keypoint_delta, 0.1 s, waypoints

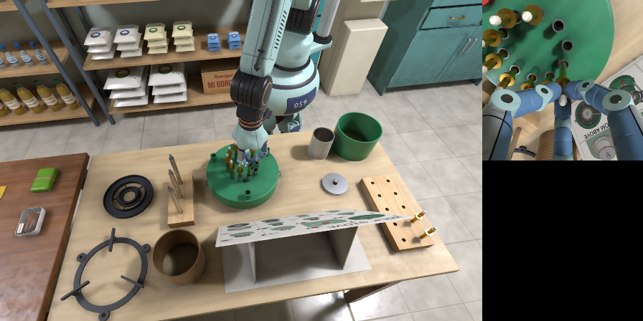R 17 592 455, -1 100 0, 43 0 -90, 4, tips 0 -10 146, 9 5 146, -8 5 146. Base. Camera 766, -1 80 61, 100 1 0

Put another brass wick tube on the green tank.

R499506500504501496500501505t500515492i481489487m520490486 B500500500
